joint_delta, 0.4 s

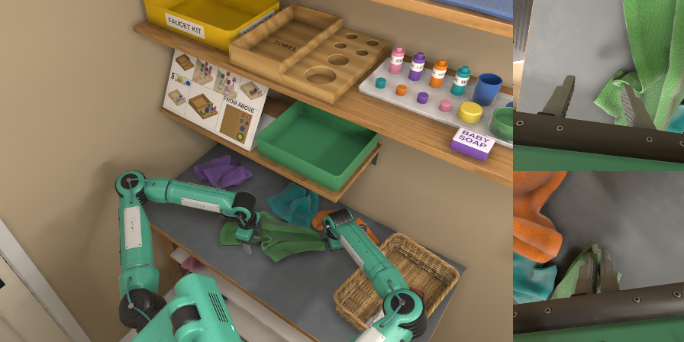R joints 104 16 -108 79 -77 63 -78, 697 4 52, 18 22 -96, -64 -71 -28, 6. L joints 112 51 -105 118 -78 80 -10, 509 208 90, 5 -8 -100, 97 26 3, 60. Torso joints 489. Base. Camera -155 -385 1362, 54 45 -71, 61 -79 -4

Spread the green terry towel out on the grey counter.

R496529507514542530530499 L502484490497487467667500 B500500500
